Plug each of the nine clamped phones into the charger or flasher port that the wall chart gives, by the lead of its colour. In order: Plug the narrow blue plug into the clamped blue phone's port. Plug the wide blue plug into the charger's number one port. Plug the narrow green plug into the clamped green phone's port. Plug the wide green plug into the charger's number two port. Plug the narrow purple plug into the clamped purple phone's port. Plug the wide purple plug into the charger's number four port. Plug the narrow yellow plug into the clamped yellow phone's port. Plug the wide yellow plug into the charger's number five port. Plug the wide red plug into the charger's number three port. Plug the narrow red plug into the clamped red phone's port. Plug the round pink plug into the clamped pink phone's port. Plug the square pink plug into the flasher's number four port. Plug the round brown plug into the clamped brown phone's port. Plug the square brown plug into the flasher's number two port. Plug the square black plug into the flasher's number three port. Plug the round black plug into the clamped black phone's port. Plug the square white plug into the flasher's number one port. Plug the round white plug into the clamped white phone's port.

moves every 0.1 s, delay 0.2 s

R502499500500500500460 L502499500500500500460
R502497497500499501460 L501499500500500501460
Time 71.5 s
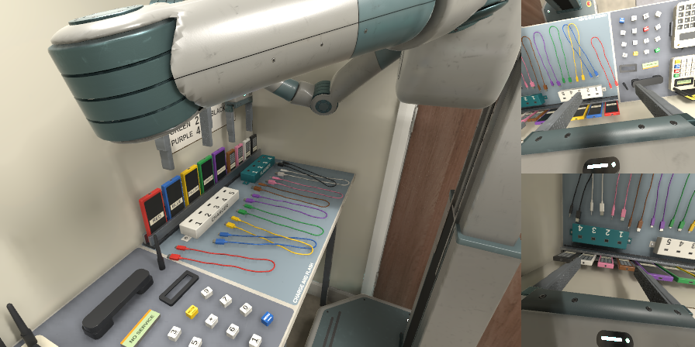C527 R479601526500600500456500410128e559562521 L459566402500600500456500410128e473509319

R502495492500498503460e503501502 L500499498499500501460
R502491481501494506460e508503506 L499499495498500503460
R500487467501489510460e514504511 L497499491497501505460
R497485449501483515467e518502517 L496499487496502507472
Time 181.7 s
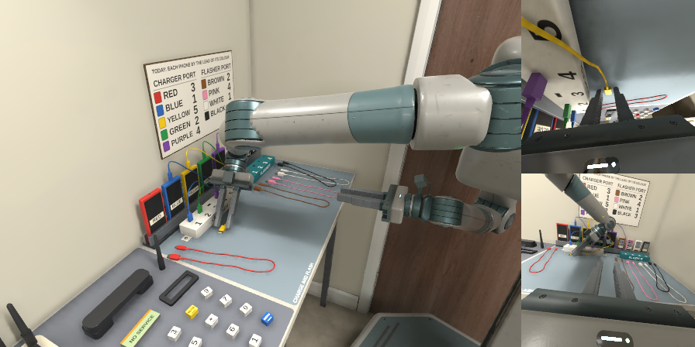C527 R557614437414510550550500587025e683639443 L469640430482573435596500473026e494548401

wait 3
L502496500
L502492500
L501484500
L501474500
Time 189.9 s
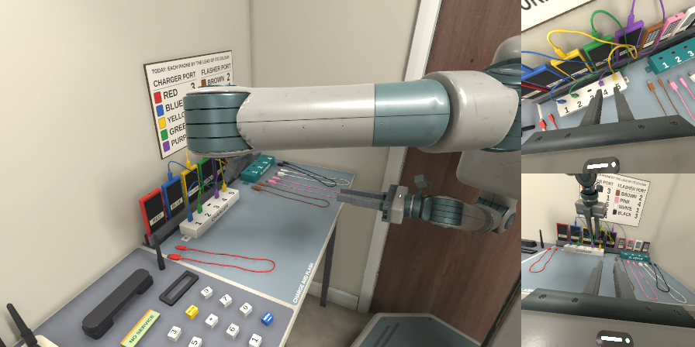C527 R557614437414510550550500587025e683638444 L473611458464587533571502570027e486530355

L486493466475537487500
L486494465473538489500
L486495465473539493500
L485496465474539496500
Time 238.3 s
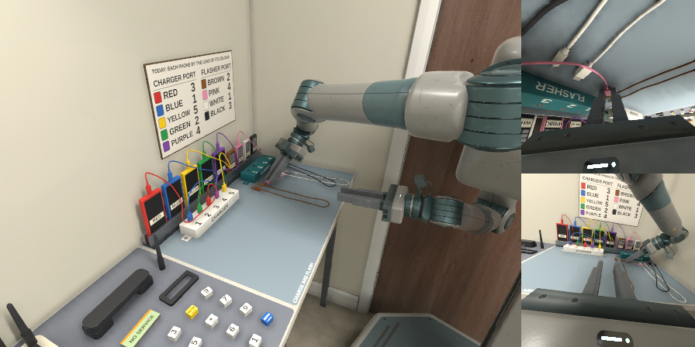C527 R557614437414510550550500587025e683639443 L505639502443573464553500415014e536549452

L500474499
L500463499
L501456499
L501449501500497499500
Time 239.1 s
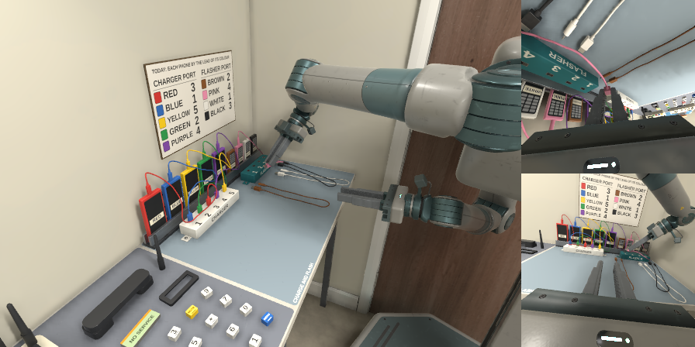C527 R557614437414510550550500587025e683639443 L505619503445575463556500417014e532535451

L498478519517468484500
L498489520520466484500
L499497521522465485500
L499500522524464488500
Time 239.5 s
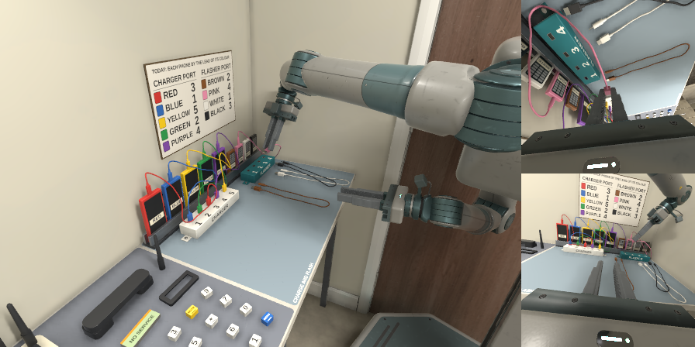C527 R557614437414510550550500587025e683639443 L505607508470588462578500438014e531530450

L499502523526464490500
L499501523527463493500
L500501524527464495500
L500500524528464497500e458493461
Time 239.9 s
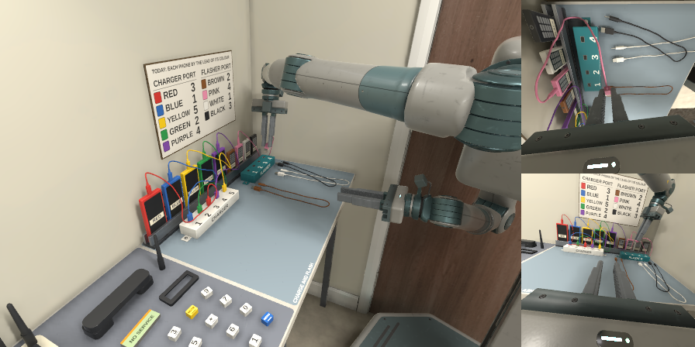C527 R557614437414510550550500587025e683639443 L504608516494598480596501473014e527531447

L501501525528464500500e462494461
L501501525528464503500e468492466
L502502526527464505500e477495474
L502502527527464508500
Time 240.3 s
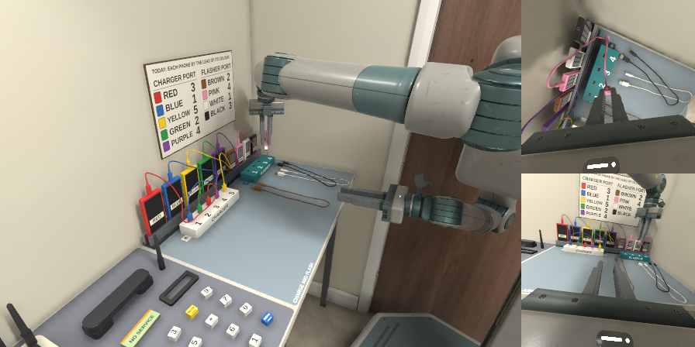C527 R557614437414510550550500587025e683639443 L503608524498600508599501513014e514529436

L501501528526464510500
L501501528524464513500
L500501528522464515500
L500504528520465517500
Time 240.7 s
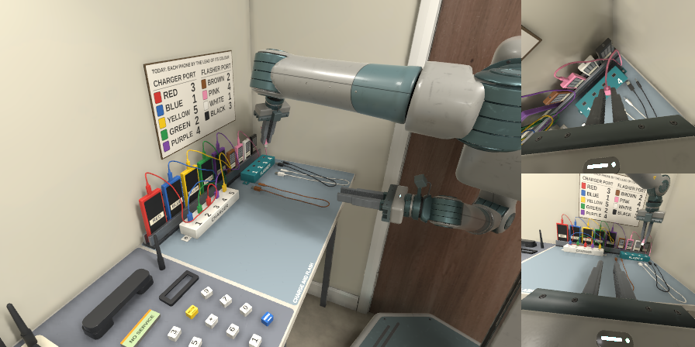C527 R557614437414510550550500587025e683639443 L503609532480593532586501551014e508527429

L499509528518466519500
L499519524515470518500
L499532519511476516500
L500536512508483511500
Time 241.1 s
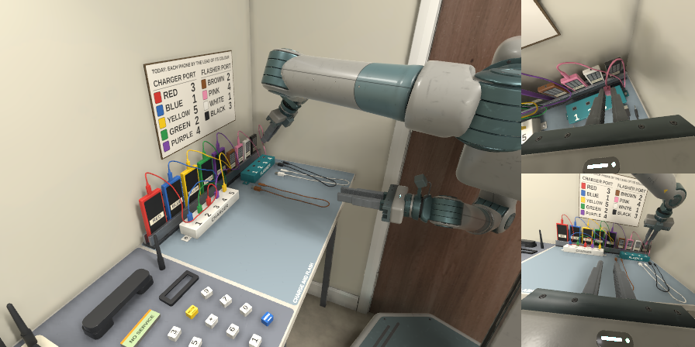C527 R557614437414510550550500587025e683639443 L502612541451579536560501580014e515528437

L500534505504490507500
L500523501
L500513499
hold
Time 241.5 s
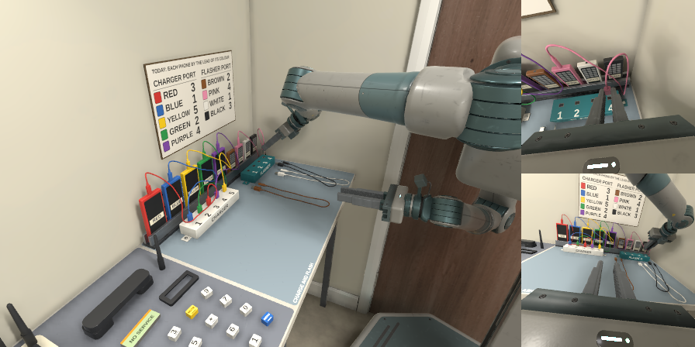C527 R557614437414510550550500587025e683639443 L502622546436569532544500590014e528539448

hold
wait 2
L500500499
L500501499
L501503499
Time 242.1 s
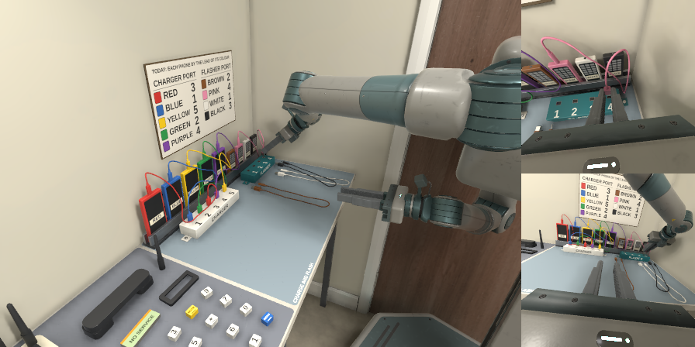C527 R557614437414510550550500587025e683639443 L502625546435569531544500590014e530542449

L501503499
L501503499
L501504499
L501505499
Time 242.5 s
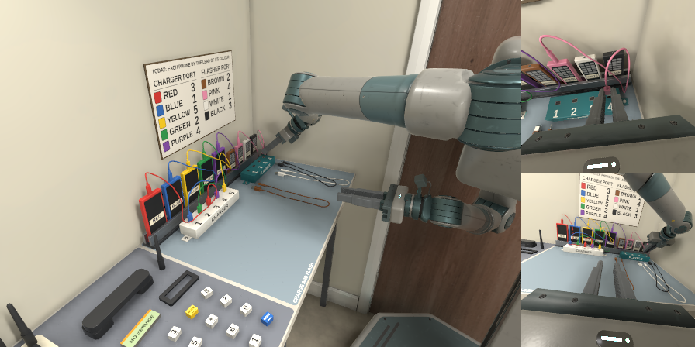C527 R557614437414510550550500587025e683639443 L502626546435569531544500590014e530543449

L501506499
L500504499
hold
hold
